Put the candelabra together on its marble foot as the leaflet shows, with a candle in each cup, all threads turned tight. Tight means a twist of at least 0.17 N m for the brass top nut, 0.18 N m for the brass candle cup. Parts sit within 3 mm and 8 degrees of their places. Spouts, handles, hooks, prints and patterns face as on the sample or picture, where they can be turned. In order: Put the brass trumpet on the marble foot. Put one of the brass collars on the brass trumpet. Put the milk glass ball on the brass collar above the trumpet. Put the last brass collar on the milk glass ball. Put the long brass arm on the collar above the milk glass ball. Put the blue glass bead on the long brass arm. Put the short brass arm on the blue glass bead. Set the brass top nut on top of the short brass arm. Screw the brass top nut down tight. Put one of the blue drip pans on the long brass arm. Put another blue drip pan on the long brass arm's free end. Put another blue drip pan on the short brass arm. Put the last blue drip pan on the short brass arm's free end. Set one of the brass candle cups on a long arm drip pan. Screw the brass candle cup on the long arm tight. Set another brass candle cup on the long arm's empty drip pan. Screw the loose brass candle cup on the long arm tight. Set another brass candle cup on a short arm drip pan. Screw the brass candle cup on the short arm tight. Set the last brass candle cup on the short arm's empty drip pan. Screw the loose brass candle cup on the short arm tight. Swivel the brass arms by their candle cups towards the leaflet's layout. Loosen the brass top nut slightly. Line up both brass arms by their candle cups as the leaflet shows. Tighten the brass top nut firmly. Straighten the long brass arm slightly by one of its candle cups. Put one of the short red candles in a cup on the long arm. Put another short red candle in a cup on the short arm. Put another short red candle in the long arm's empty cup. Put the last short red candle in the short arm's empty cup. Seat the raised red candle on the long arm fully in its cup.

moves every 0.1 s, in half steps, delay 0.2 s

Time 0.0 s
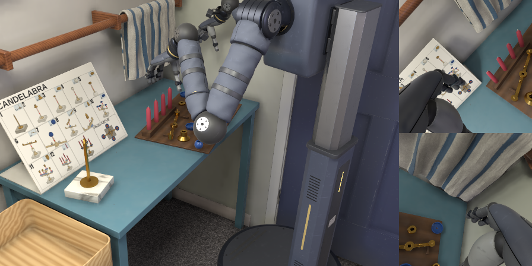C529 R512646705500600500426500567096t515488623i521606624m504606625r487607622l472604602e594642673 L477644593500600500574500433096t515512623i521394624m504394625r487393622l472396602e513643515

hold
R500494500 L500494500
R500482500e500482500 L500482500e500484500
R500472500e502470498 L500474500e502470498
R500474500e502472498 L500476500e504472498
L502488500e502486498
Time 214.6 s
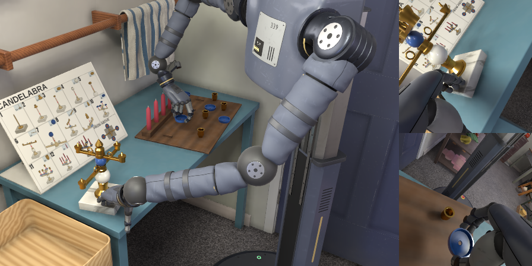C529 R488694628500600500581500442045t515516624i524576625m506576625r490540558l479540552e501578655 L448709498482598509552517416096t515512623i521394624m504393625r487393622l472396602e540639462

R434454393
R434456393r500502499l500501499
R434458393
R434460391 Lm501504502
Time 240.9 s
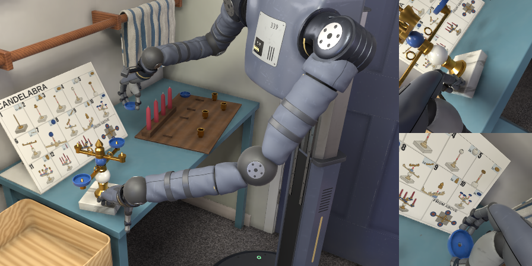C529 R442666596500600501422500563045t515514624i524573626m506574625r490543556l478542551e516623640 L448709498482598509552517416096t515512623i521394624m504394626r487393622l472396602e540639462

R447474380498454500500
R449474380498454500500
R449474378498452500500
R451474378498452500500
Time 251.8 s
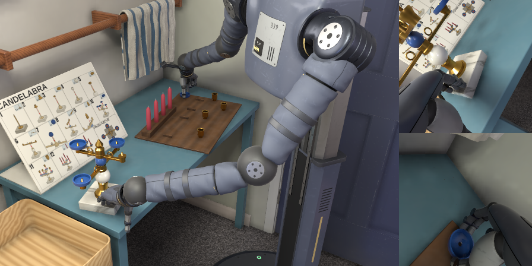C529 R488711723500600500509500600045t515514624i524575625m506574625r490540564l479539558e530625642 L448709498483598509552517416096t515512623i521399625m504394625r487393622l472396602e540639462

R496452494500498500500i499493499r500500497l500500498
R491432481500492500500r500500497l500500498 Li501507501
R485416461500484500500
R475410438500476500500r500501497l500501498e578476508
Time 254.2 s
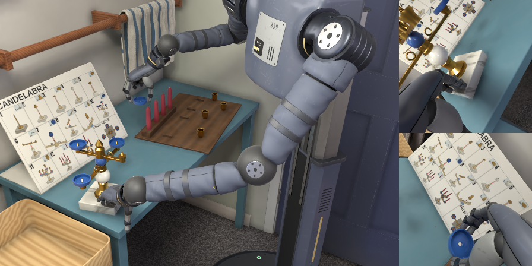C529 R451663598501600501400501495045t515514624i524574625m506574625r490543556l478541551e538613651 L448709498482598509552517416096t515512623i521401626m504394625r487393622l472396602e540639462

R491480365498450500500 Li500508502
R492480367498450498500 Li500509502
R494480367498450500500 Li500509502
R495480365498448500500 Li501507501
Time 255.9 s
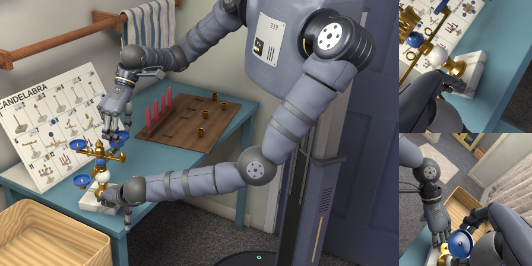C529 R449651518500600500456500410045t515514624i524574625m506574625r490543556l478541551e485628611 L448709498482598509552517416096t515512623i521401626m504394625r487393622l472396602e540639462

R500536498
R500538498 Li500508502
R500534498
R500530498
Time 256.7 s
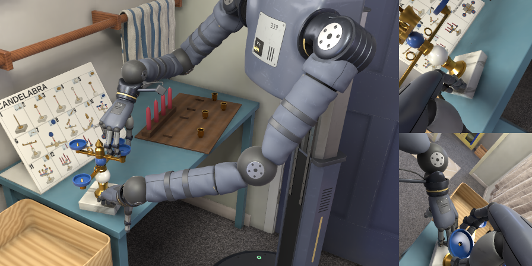C529 R449663517500600500456500410045t515514624i524574625m506574625r490543556l478541551e489631611 L448709498483598509552517416096t515512623i521401626m504394625r487393622l472396602e540639462

hold
Li501508502
hold
Li501507501
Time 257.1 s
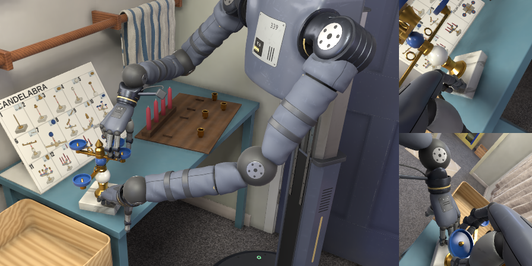C529 R449666517500600500456500410045t515514624i524574625m506574625r490543556l478541551e490631611 L448709498482598509552517416096t515512623i521401626m504394625r487393622l472396602e540639462

Rt500507499i500497499m500496499
Rt500501500i500499500m500499500 Li500506501
Rt500499500i500501500m500501500
Rt500498500i500503500m500503500
Rt500497500i500504500m500504500
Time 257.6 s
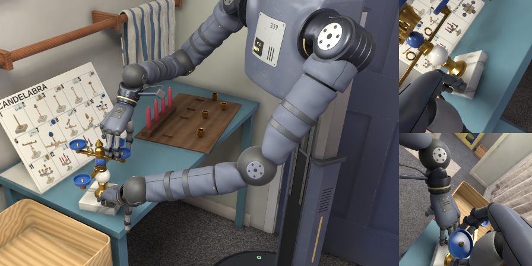C529 R449666517500600500456500410047t515513624i524575625m506575625r490543556l478541551e490631611 L448709498482598509552517416096t515512623i521401626m504394625r487393622l472396602e540639462

Rt500494500i500508500m500508500r500499502l500499502 Li500507501
Rt500497500r500498504 Li501508502
Rt500499500r500499503l500498505
Rt500501500r500499506l500499503
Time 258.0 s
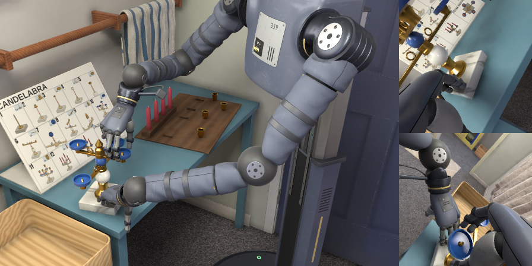C529 R449666517500600500456500410058t515509624i524581625m506581625r490542557l478541552e490631611 L448709498483598509552517416096t515512623i521400626m504394625r487393622l472396602e540639462

hold
Rr500499505l501500502
Rr500500502 Li500507501
R498494498r500500502
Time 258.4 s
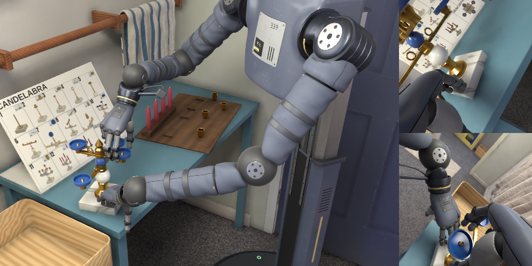C529 R449666517500600500456500410060t514509624i524584625m506584625r490541563l478540556e490631611 L448709498482598509552517416096t515512623i521401626m504394625r487393622l472396602e540639462

R498482500l500500502 Li500506501
R502468504500496500500
R509456517500492500500
R521452540500480500500e499474540 Li500507501
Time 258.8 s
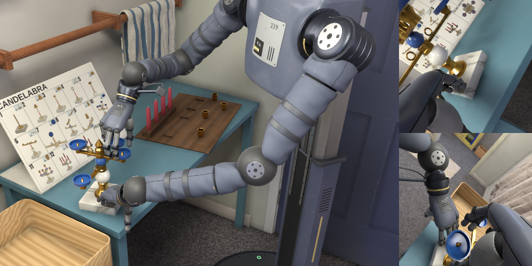C529 R449663517500600500457500410060t514509624i524584625m506584625r490540566l479539558e489631611 L448709498482598509552517416096t515512623i521401626m504394625r487393622l472396602e540639462

R538462573500464500500 Li500508502
R552478598500450500500
R558496611500442500500
R559514615500442498500
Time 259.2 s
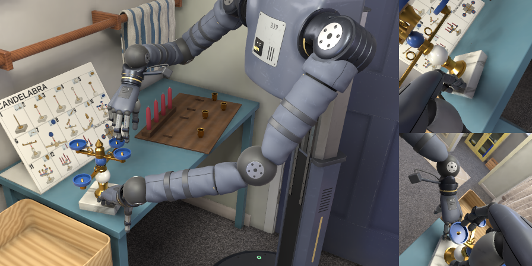C529 R456654529499600500476500403060t514509624i524584625m506584625r490540566l478539559e489624621 L448709498483598509552517416096t515512623i521400626m504394625r487393622l472396602e540639462

R559532613500442498500
R558546609500444498500 Li501506501
R554560605500446498500
R552570602500450498500 Li501506501
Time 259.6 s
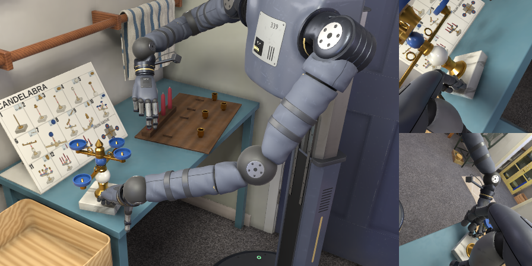C529 R468657551499600500515500401060t514509624i524584625m506584625r490540566l478539559e497605644 L448709498482598509552517416096t515512623i520401626m504394625r487393622l472396602e539639462

R550574600500456500500
R552572600502462500500 Li500507502
R554568601502470500500 Li500508502
R554564603500476500500 Li500506501
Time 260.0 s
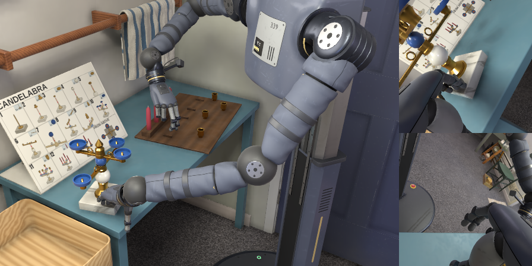C529 R479671574500600499550499413060t514509624i524584625m506584625r490540566l478539559e502590653 L448709498482598509552517416096t515512623i521401626m504394625r487393622l472396602e539639462

R554560605500482500500
R554556605500486500500 Li501505501
R556554607500490500500
R554548603502492500500
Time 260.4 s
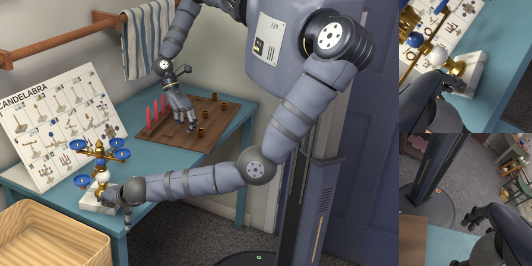C529 R493687600500600499566500425060t514509624i524584625m506584625r490540566l478539559e502578655 L448709498482598509552517416096t515512623i521401626m504394625r487393622l472396602e540639462

R547542590 Li500506501
R537532571500496500500
R526522548
R516512527
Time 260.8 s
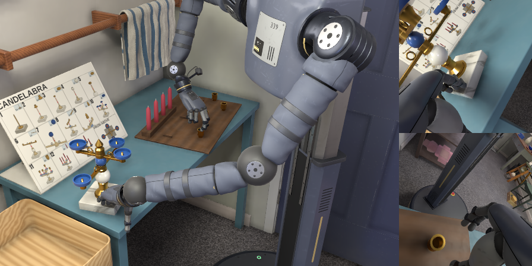C529 R504697621500600500569500428060t514509624i524584625m506584625r490540566l478539559e501575655 L448709498482598509552517416096t515512623i521400626m504394625r487393622l472396602e540639462

R505504510
hold
R498500498 Li500507501
Li500507502
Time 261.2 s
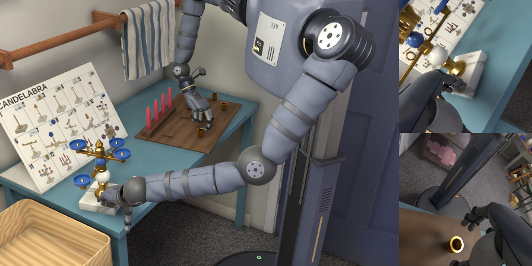C529 R507700626500600499570500429060t514509624i524584625m506584625r490540566l478539559e502576656 L448709498483598509552517416096t515512623i521400626m504394625r487393622l472396602e540639462

R500502498t501508500i500492500m500495500 Li500508502
R500508498t501511500i500490500
R498518498t500505500i500495500m500495500
R498528498502502500500t500504500i500496500m500495500
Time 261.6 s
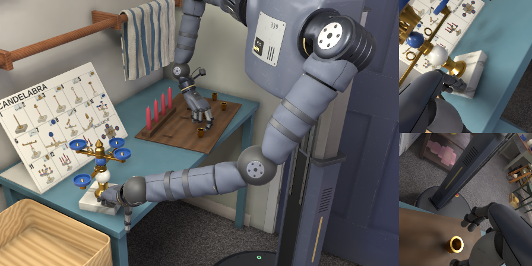C529 R507700626500600500570500429052t515513624i524580626m506581625r490540566l478539559e503577656 L448709498482598509552517416096t515512623i521401626m504394625r487393622l472396602e540639462

R500530498t500499500i500499500m500499500
R500524500t500504499i499496499m500498499r500500499
R498516498t500501500i500499500m500497500r500499500 Li501507501
Rt500502500i500498500m500498500r500499500
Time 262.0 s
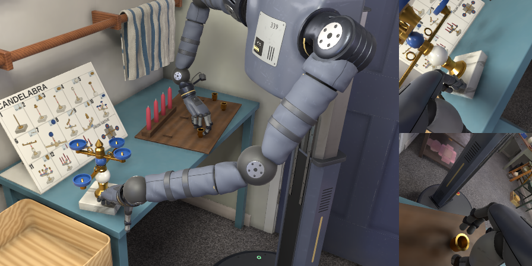C529 R507706626500600500569500428043t515518624i524574625m506577625r490540566l478539559e507583657 L448709498482598509552517416096t515512623i521401626m504394625r487393622l472396602e540639462

Rt500506500i500497500m500497500r500500498l501500499
R500498500t500501500i500501500m500499500r500501500l501500501 Li500509502
Rt500499500l500500501 Li500510502
R500500500500498500500t500503500i500496500m500495500r500500501
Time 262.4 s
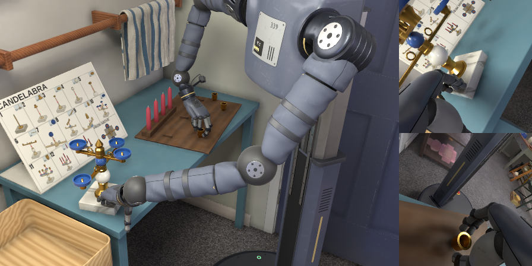C529 R507707626500600500569500428035t515522624i524571625m506574625r490540565l479539559e509586657 L448709498482598509552517416096t515512623i521401626m504394625r487393622l472396602e540639462

Ri500495500 Li500509502
Rm500495500
Rt500504500i500495500m500495500
R500500500500502500500m500495500 Li501507501
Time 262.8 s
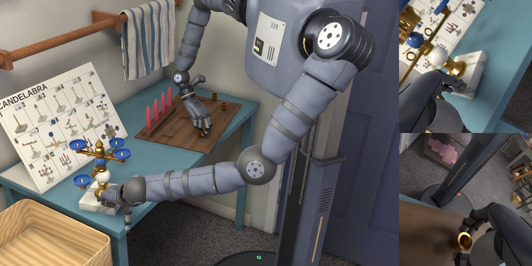C529 R507707626500600500570500429029t515525624i524569625m506569625r490540566l478539560e509586657 L448709498482598509552517416096t515512623i521402626m504394625r487393622l472396602e539639462

Rt500503500i500495500m500495500 Li501506501
R498500500500502500500t500501500i500495500m500495500
R498500500500500500500t500502500i500499500m500499500
R500500500500498500500t500508498i499498499m500498498r500500499l501500499
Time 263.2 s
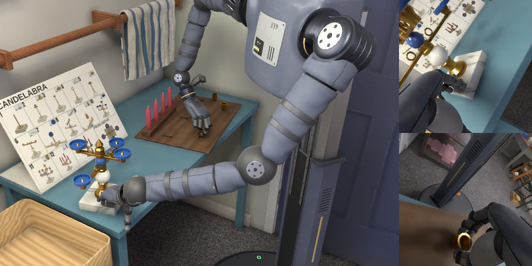C529 R507707626500600500569500428023t515527624i524564626m506564626r490540566l478539560e509586657 L448709498482598509552517416096t515512623i521401626m504394625r487393622l472396602e539639462

Rt501514496i499496498m500496497r500500497l501500497
R500500500500498500500t501515496i499494498m500494497
R500498500500500500500i499493498m500493498r500500497l501500497
R500494500r500500497l500500498
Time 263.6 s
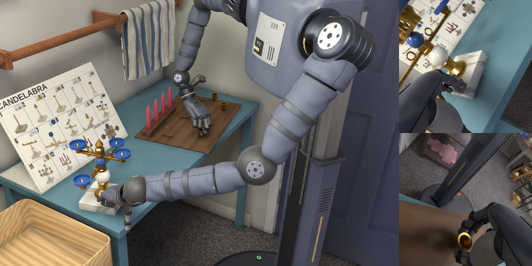C529 R507707626500600500570500428021t515528624i524564625m506564625r490540565l479539559e509586657 L448709498482598509552517416096t515512623i521401626m504394625r487393622l472396602e540639462

R498486498r500500497l500500498 Li500507501
R496474496r500500497l500500498
R493462491
R480450476500496500500r500501497l500501498
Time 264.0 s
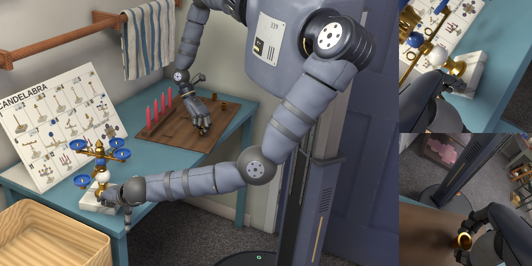C529 R507705626500600500570500428020t515529624i524564625m506563625r490540560l479539555e508584657 L448709498482598509552517416096t515512623i521401626m504394625r487393622l472396602e540639462

R461442455500492500500
R445438435500490500500
R434438425500488498500r499501499l500501498
R428442416498486498500
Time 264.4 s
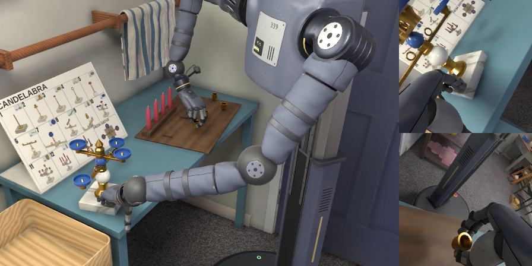C529 R501694619499600500573501431020t515529624i524564625m506563625r490541558l479540553e500574655 L448709498482598509552517416096t515512623i521401626m504394625r487393622l472396602e539639462

R425446414498486500500 Li500508502
R423450414500488500500r500501499
R423452414502488500500
R423454414502486500500
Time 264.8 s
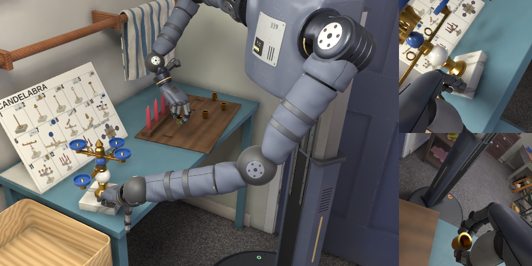C529 R485681601500600500579500439020t515529624i524564625m506563625r490541557l478541551e502578655 L448709498482598509552517416096t515512623i521401626m504394625r487393622l472396602e540639462

R421456412500486500500
R419458407500488500500
R419462407500488500500
R419464407500488502500
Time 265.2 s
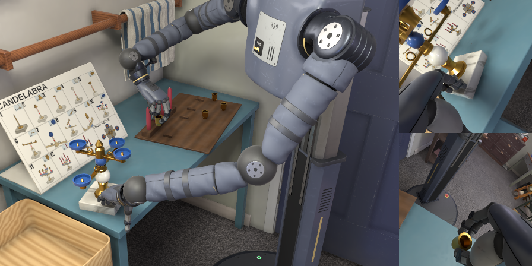C529 R468671581500600500585500447020t515529624i524564625m506563625r490542556l478541551e500604647 L448709498482598509552517416096t515512623i521402626m504394625r487393622l472396602e540639462

R419468407500490502500
R423476412500492500500e425506404
R432484422500494500500e434490417
R447490440e453490434 Li501507501
